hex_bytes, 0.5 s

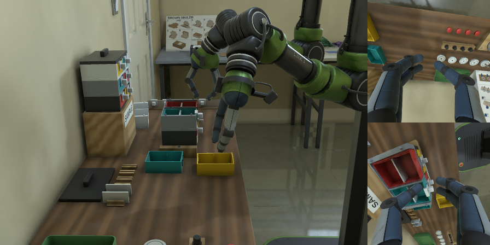R 53 364 1236, -6 100 2, 96 7 -26, 27, tips 0 -22 144, 12 22 146, -12 22 146. L 70 326 762, -25 97 2, -4 1 -100, 21, tips 0 20 145, 12 -19 147, -12 -19 147. Base. Camera 542, -1 35 94, 100 3 0

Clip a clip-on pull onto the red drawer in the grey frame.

CEC66B908827848C7FB6B8008008008008008008008008007FF7FA7FE800800800D3F800800800800800800800800800800800800
